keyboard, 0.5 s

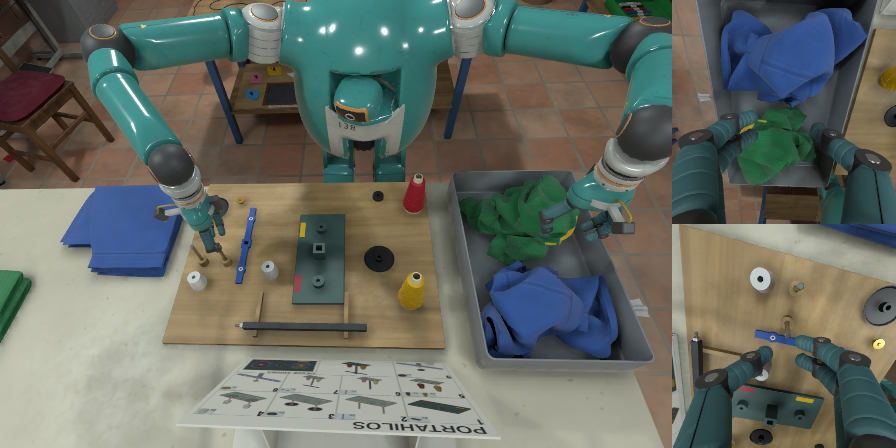R -309 673 428, 0 100 -1, -25 1 97, 24, tips 0 -21 145, 12 20 146, -12 20 146. L 391 584 364, 0 100 0, -100 0 3, 58, tips 0 38 145, 12 -37 147, -12 -37 147. Base. Camera 1622, -5 83 56, 100 6 0

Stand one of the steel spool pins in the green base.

R> a2 f19 w4
